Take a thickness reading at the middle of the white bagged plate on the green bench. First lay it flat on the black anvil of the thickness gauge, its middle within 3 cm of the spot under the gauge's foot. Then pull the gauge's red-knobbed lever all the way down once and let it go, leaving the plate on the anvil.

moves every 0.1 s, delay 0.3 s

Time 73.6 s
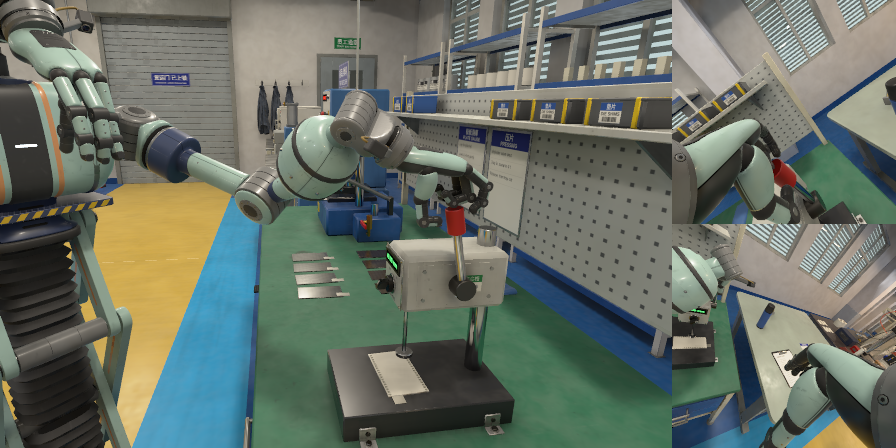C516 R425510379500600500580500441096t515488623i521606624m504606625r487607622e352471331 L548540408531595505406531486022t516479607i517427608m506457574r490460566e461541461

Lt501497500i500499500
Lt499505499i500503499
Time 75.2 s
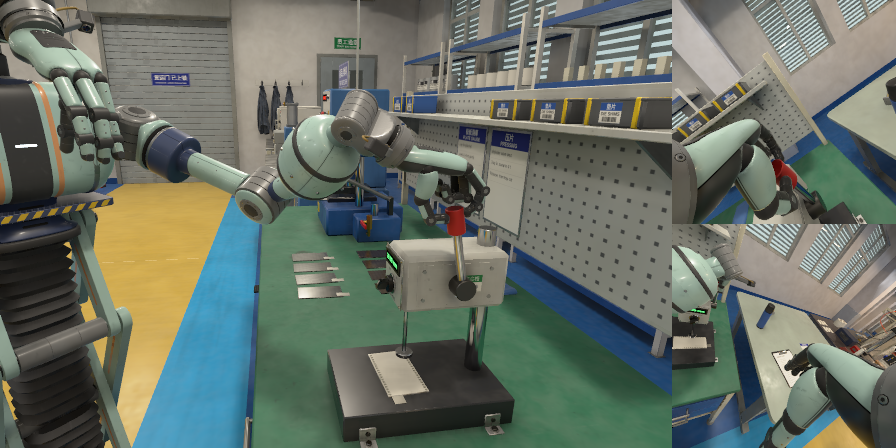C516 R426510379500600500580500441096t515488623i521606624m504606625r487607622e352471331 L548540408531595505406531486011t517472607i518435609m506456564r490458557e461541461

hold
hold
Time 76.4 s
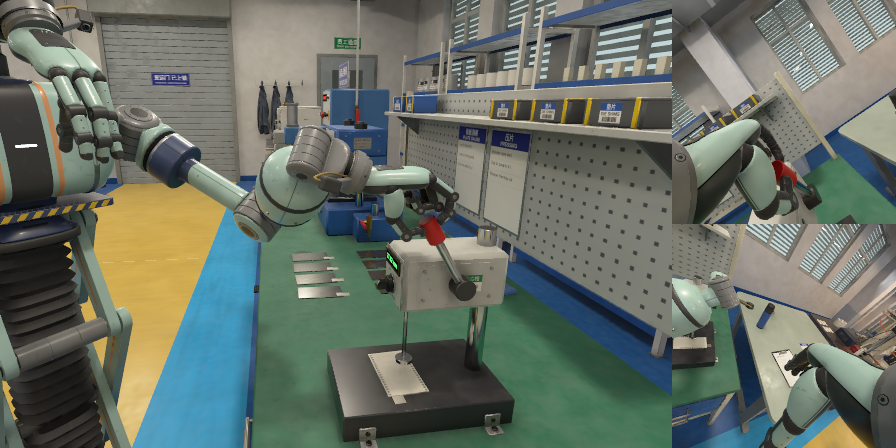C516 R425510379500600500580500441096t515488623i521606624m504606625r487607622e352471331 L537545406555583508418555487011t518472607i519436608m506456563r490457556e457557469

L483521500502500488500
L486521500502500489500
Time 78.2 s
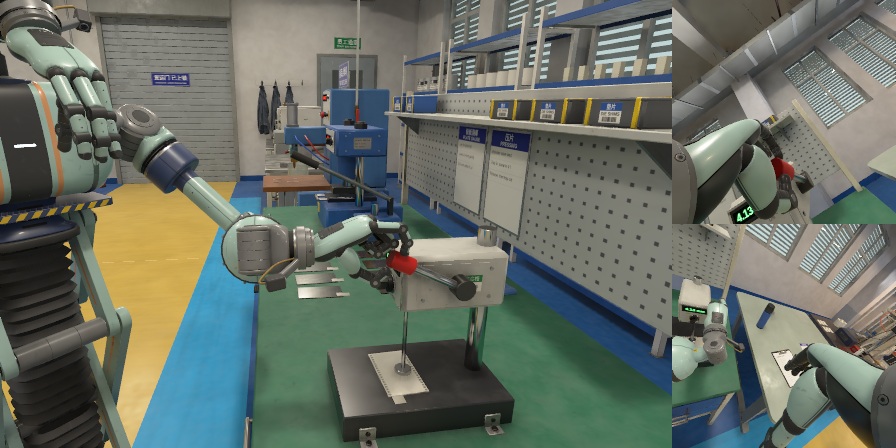C516 R425510379500600500580500441096t515488623i521606624m504606625r487607622e352471331 L527556404580560511441580491015t518471605i517427610m506455563r490457556e451568476

L482483499499500503500t498509502i499498497m500502507r500502506
L478482498500500503500t498508501i499499496m500502507r500502507
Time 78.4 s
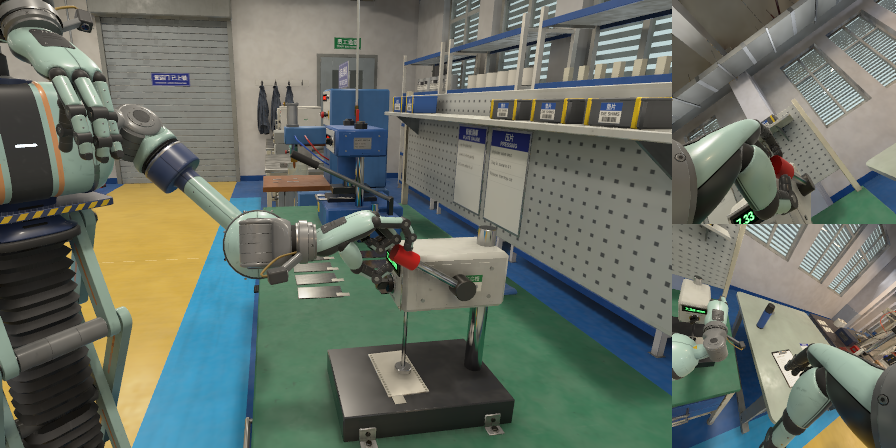C516 R425510379500600500580500441096t515488623i521606624m504606625r487607622e352471331 L527555404578561512440579491017t518472605i517425611m506455563r490457556e451567475

L477482497500499503500t499505500m500500506r500501505
L477484495499499503500i499500500m500500505r500501504
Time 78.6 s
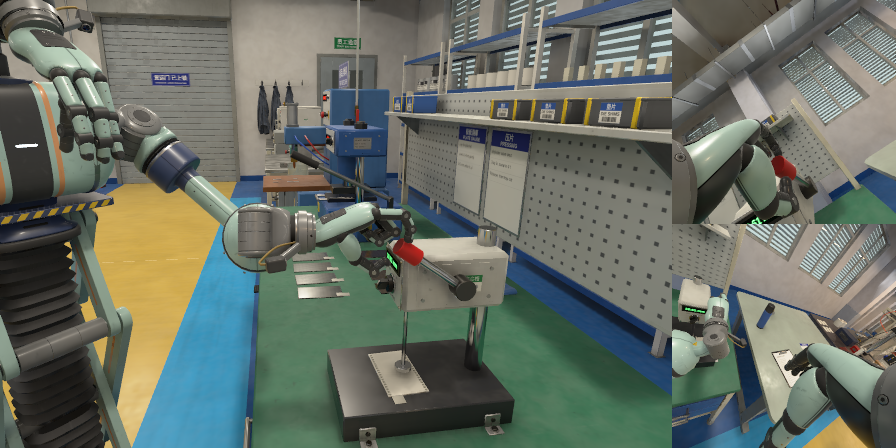C516 R425510379500600500580500441096t515488623i521606624m504606625r487607622e352471331 L524551404576564511437577491024t517478607i516423609m506456566r490458559e451567474

L480487494t500501500i500500501
L482489495500500501500t500501500e500494487
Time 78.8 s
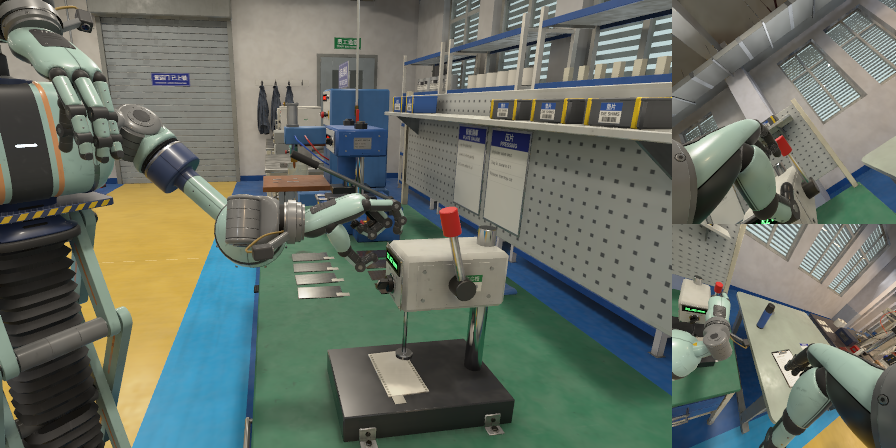C516 R425510379500600500580500441096t515488623i521606624m504606625r487607622e352471331 L520548403575565511436576491027t516482607i516423607m506457570r490459563e451567472

L485492497500500501500
L487493498500500501500
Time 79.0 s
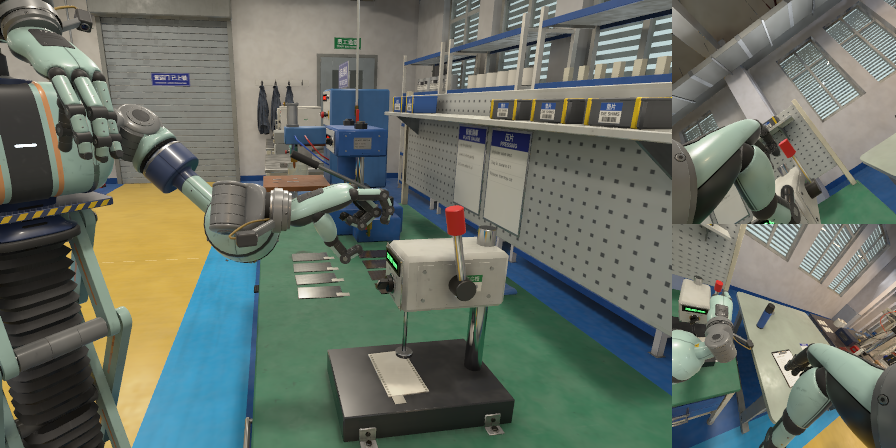C516 R425510379500600500580500441096t515488623i521606624m504606625r487607622e352471331 L514544401574567511434575490028t516483607i516422607m506457574r490460565e450566469

L491495499
L494496499
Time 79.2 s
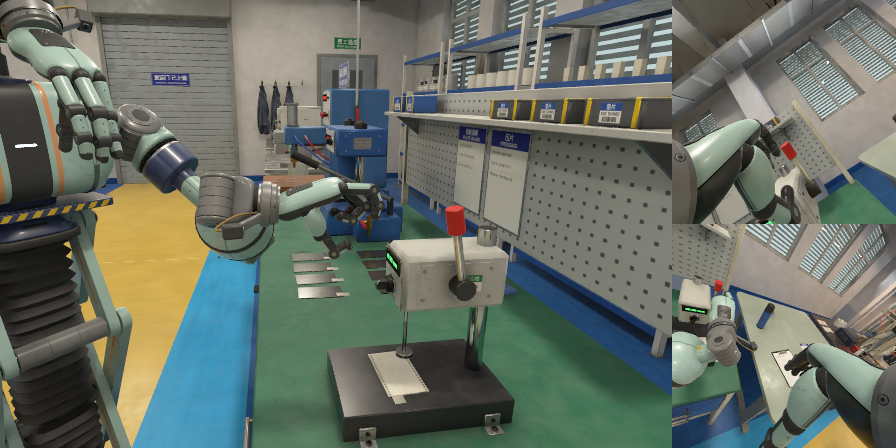C516 R425510379500600500580500441096t515488623i521606624m504606625r487607622e352471331 L511543400573567511433574490029t516483607i516422608m506457574r490460566e450565468

hold
hold
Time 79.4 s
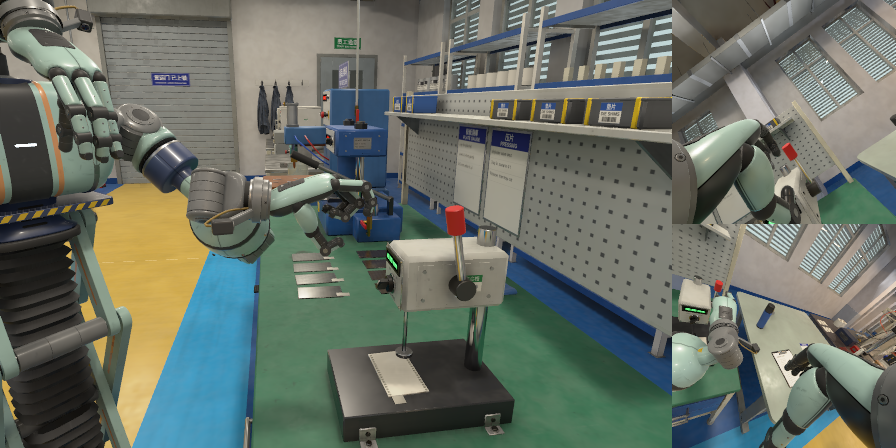C516 R425510379500600500580500441096t515488623i521606624m504606625r487607622e352471331 L509542400573568511433574490029t516483607i516422608m506457574r490460566e450565467

hold
hold
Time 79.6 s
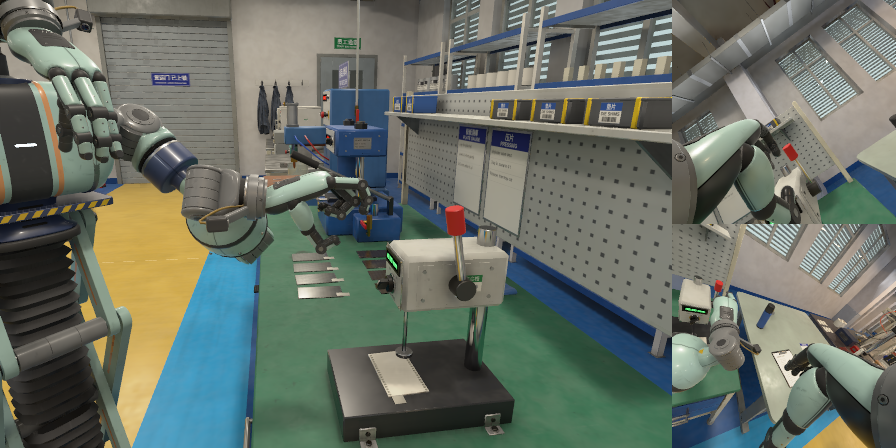C516 R425510379500600500580500441096t515488623i521606624m504606625r487607622e352471331 L508542399573568511433574490029t516483607i516422608m506457574r490460566e450565467

hold
hold
hold
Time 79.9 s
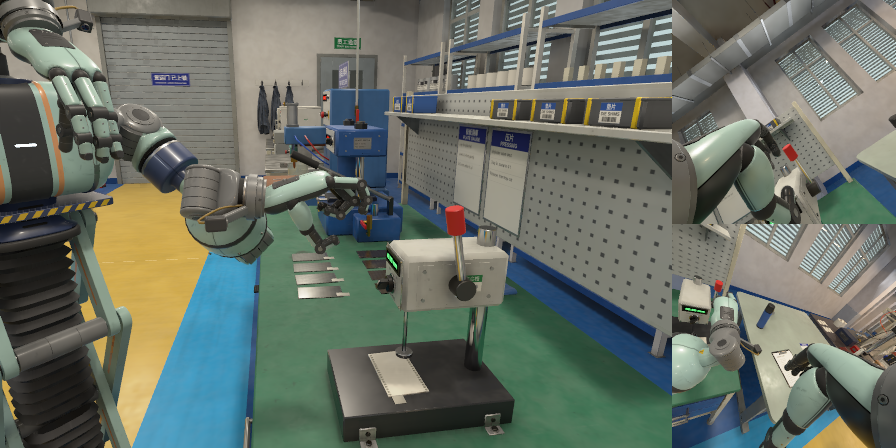C516 R425510379500600500580500441096t515488623i521606624m504606625r487607622e352471331 L508542400573568511433574490029t516483607i516422608m506457574r490460566e450565467

L498499502
hold
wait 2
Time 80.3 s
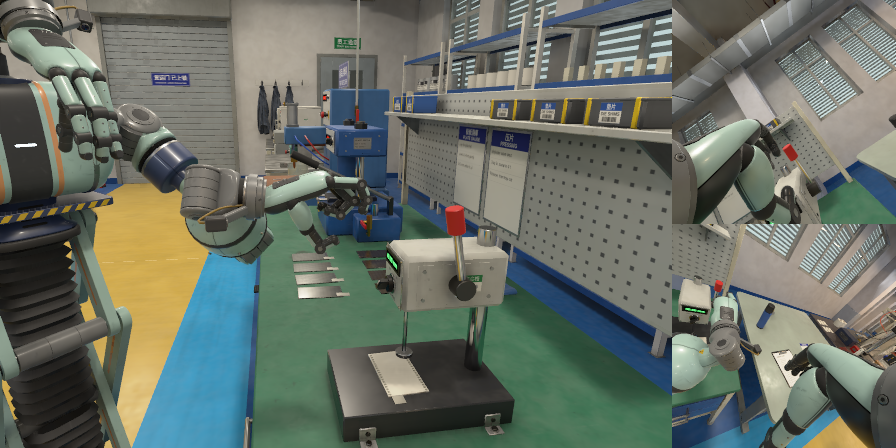C516 R425510379500600500580500441096t515488623i521606624m504606625r487607622e352471331 L508542400573568511433573490029t516483607i516422608m506457574r490460566e450565467

hold
hold
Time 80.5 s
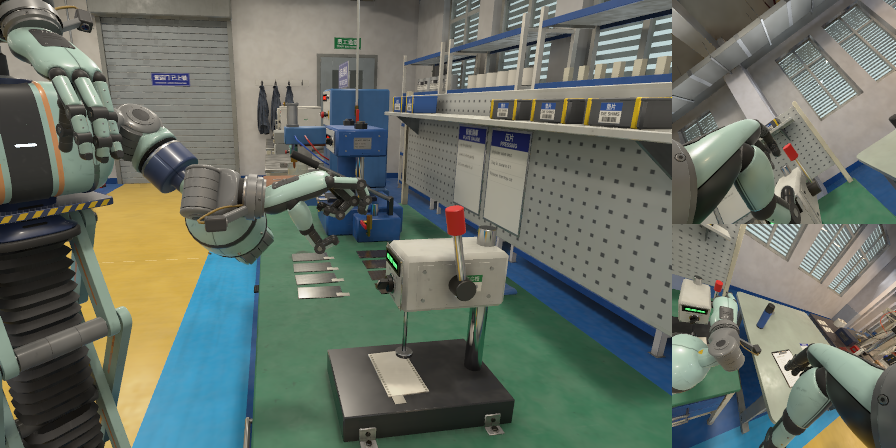C516 R425510379500600500580500441096t515488623i521606624m504606625r487607622e352471331 L508542400573568511433574490029t516483607i516422608m506457574r490460566e450565467

hold
hold
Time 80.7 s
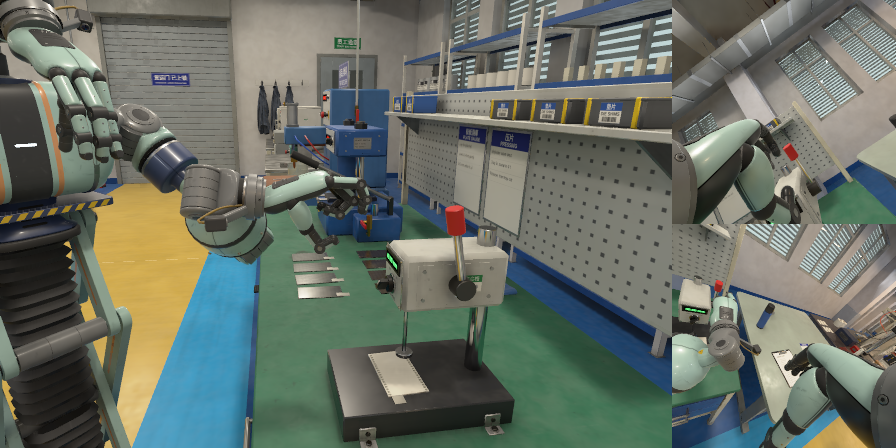C516 R425510379500600500580500441096t515488623i521606624m504606625r487607622e352471331 L508542400573568511433574490029t516483607i516422608m506457574r490460566e450565467

hold
hold
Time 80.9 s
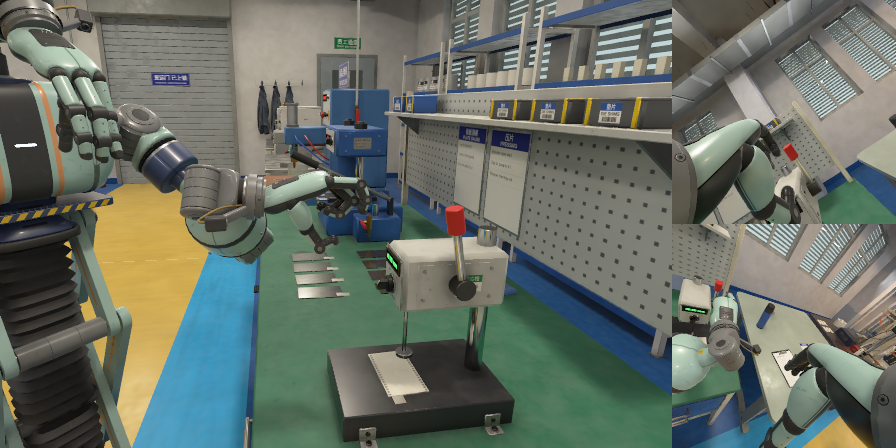C516 R425510379500600500580500441096t515488623i521606624m504606625r487607622e352471331 L508542400573568511433573490029t516483607i516422608m506457574r490460566e450565467

hold
hold
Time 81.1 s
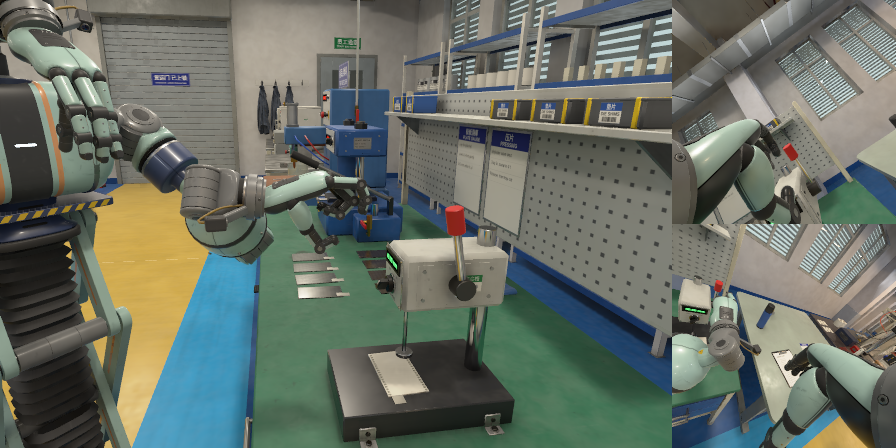C516 R425510379500600500580500441096t515488623i521606624m504606625r487607622e352471331 L508542400573568511433573490029t516483607i516422608m506457574r490460566e450565467

done
